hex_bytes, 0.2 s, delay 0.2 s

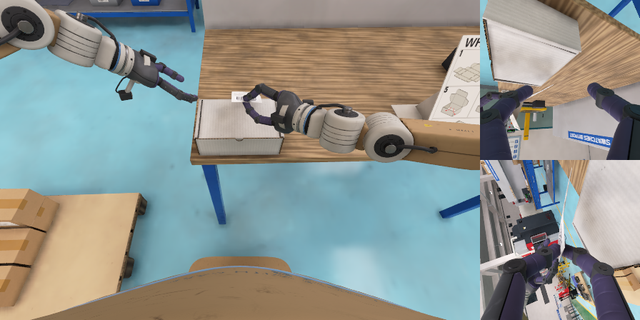R 20 370 409, -71 28 64, 1 92 -39, 0, tips 0 -5 145, 0 6 146. L -139 365 454, 61 71 36, -51 0 86, 70, tips 0 43 145, 0 -43 145. Base. Head 0 57. Camera 537, 0 84 54, 100 0 0

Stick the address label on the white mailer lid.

7F78837FF70F80C8DEFFF8008008008008008007EC7EF818800800800733800800800800800800800800800800800
